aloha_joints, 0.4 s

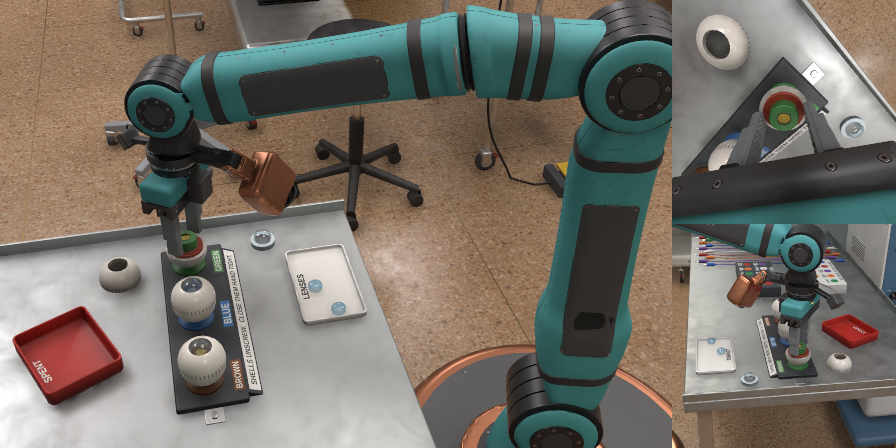R joints 42 -3 106 0 76 -167, 485 -375 926, 0 0 -100, -82 -57 -1, 44. Camera 807 457 1655, -45 -64 -63, -82 57 1
[0.726, -0.044, 1.851, 0.006, 1.331, -2.906, 0.40]

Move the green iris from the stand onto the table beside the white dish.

[0.726, -0.044, 1.853, 0.006, 1.329, -2.906, 0.26]
